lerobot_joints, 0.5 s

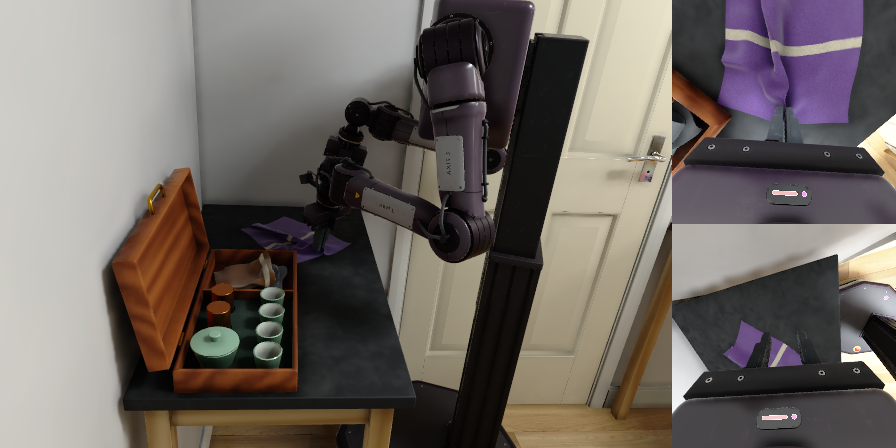R joints -20 7 -14 129 7 -94 86, 373 -162 113, 23 4 -97, -95 -22 -23, 37. L joints -16 14 -26 115 -26 -79 26, 339 62 30, 21 -12 -97, -50 -87 0, 3. Torso joints 835. Base. Camera -9 1132 600, 25 -87 -41, -95 -30 6
{"right_j1.pos": -20.3, "right_j2.pos": 7.1, "right_j3.pos": -13.8, "right_j4.pos": 128.5, "right_j5.pos": 6.5, "right_j6.pos": -93.7, "right_j7.pos": 86.4, "right_grip.pos": 33, "left_j1.pos": -16.4, "left_j2.pos": 14.0, "left_j3.pos": -26.4, "left_j4.pos": 115.2, "left_j5.pos": -26.3, "left_j6.pos": -79.3, "left_j7.pos": 26.4, "left_grip.pos": 2, "t1.pos": 835.0, "forward.pos": 0.0, "left.pos": 0.0, "turn_left.pos": 0.0}

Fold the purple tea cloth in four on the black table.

{"right_j1.pos": -7.8, "right_j2.pos": 2.0, "right_j3.pos": -14.5, "right_j4.pos": 114.2, "right_j5.pos": 2.1, "right_j6.pos": -96.1, "right_j7.pos": 77.5, "right_grip.pos": 33, "left_j1.pos": -16.5, "left_j2.pos": 14.1, "left_j3.pos": -26.5, "left_j4.pos": 115.3, "left_j5.pos": -26.3, "left_j6.pos": -79.3, "left_j7.pos": 26.5, "left_grip.pos": 3, "t1.pos": 835.1, "forward.pos": 0.1, "left.pos": 0.0, "turn_left.pos": 0.0}
